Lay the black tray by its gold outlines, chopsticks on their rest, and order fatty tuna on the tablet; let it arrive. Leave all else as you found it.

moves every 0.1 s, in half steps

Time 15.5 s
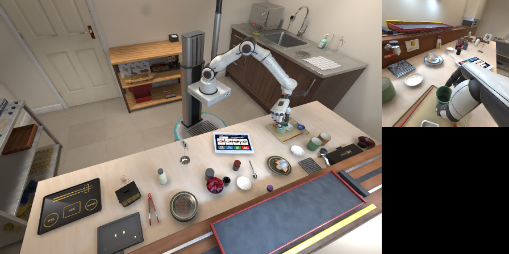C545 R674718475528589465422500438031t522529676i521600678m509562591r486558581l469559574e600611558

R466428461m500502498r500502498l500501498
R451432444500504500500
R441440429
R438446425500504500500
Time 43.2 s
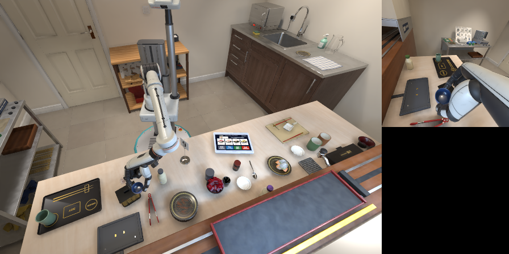C545 R436694344490588454402499520030t521530676i521599679m509564589r486561580l469560572e447612466

R427492498500504498500
R413496498500504500500
R402504498500504500500
R396510497500506500500
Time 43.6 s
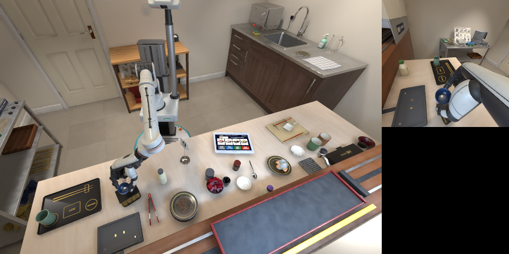C545 R419694343489589455403500523030t521530676i521599679m509564589r486561580l469560572e440610466

R396518497498508500500
R398526499498508500500
R400534498500506500500
R404540498500506500500
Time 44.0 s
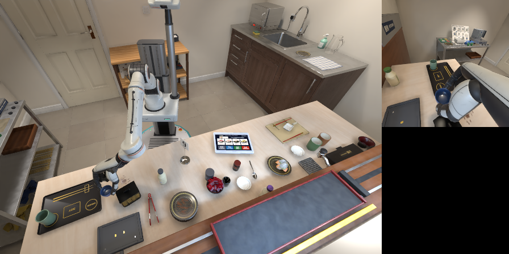C545 R399699342488589455404500527030t521530676i521599679m509564589r486561580l469560572e432612464

R406548497498506502500
R410550497498506502500
R413556498500508500500
R415560498500508500500
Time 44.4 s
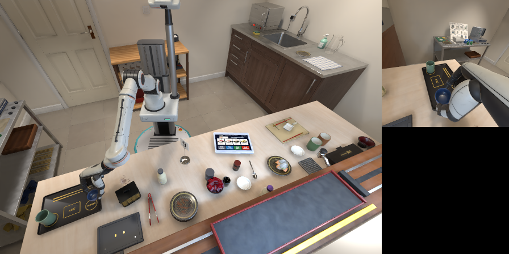C545 R379709341486589456405500531030t521530676i521599679m509564589r486561580l469560572e424618458

R425560498498506502500
R441558500498504502500
R466558502498504502500
R490556500
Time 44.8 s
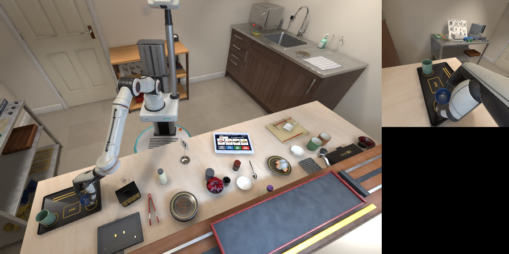C545 R363724341484589457406500535030t521530676i521599679m509564589r486561580l469560572e418626453

R502546502498502500500
R502534502
R500514502
hold
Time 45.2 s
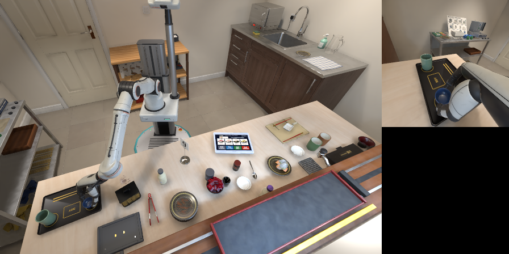C545 R363732340483588456407500536030t521530676i521599679m509564589r486561580l469560572e418630451

hold
R500498502
hold
R500502502
R499504504
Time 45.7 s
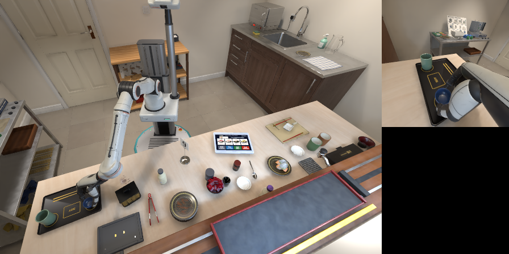C545 R363733341483588456407500536030t521530676i521599679m509564589r486561580l469560572e418630451

R499506504
R498506502t502512498i502487497
R498506500
R498506502
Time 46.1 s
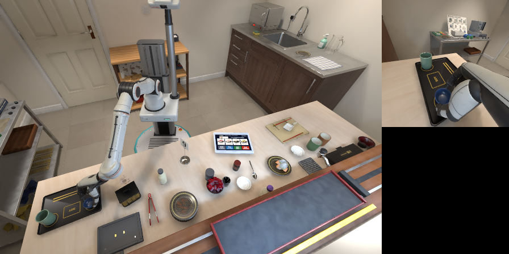C545 R363734341483588456407500536030t522530676i521598678m509564589r486561580l469560572e418631451

R500498502
R500496502
hold
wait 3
Rt500510499i501491498
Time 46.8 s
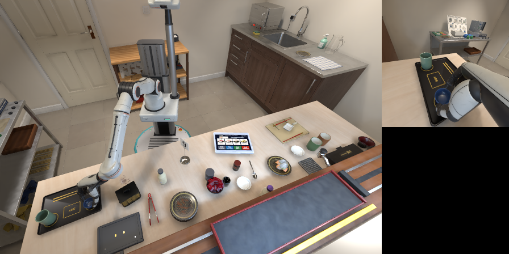C545 R363734341483588456407500536030t522530676i521598678m509564589r486561580l469560572e418630451

Rt500503500i500497500
Rt500499500i500501500
Rt500499500i500501500
Rt500498500i500501500
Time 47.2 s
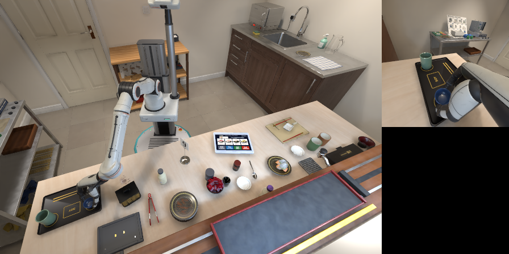C545 R363734341483588456407500536033t521527677i521600678m509564589r486561580l469560572e418630451

Rt500498500i500502500
Rt500495500i500507500m500499503r500499502l500499502
Rt500493500i500511500m500499508
Rt500496500i500508500m500497510r500497508l501497507
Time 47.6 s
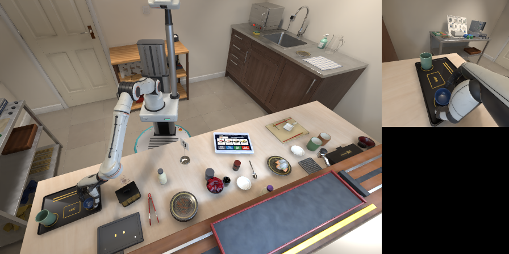C545 R363734341483588456407500536043t521521677i521609678m510563595r486560582l468558574e418630451

Rt500499500m499499510r500498506l501499504
Rm499500507l501498507
Rm500501505r500500503l501499506
R500496502l501498504
